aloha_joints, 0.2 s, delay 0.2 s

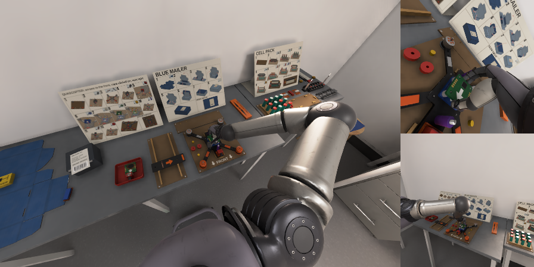R joints 117 65 27 118 -153 -38 92, 465 -246 48, 2 -1 -100, 100 -3 3, 49, tips 12 4 104, 20 66 105, 5 66 105, -8 36 47. Torso joints 813. Base. Head -22 55. Camera 117 -29 665, 53 -21 -82, -38 -93 0
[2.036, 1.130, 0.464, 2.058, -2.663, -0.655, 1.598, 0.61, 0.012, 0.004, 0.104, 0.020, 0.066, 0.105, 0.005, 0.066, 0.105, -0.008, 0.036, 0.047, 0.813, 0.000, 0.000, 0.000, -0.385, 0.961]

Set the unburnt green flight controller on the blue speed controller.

[2.009, 1.122, 0.475, 2.046, -2.682, -0.651, 1.617, 0.43, 0.013, 0.020, 0.103, 0.019, 0.059, 0.104, 0.005, 0.061, 0.103, -0.008, 0.036, 0.047, 0.813, 0.000, 0.000, 0.000, -0.385, 0.961]
